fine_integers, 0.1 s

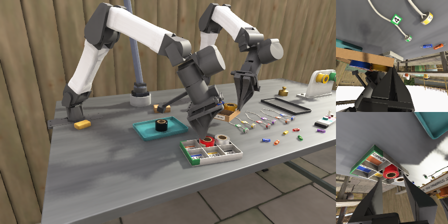R 463 5 55, 34 38 -86, -73 69 2, 55. L 437 186 92, 29 -65 -71, 92 38 2, 1. Camera 894 -368 335, -80 47 -37, 50 87 2
46348,475,5510,-10357,24290,3110,5468,43661,18605,9195,13528,20091,-5376,83

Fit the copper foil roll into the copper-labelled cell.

47069,1398,10417,-10550,23290,3399,5468,43650,18602,9186,13536,20096,-5386,0
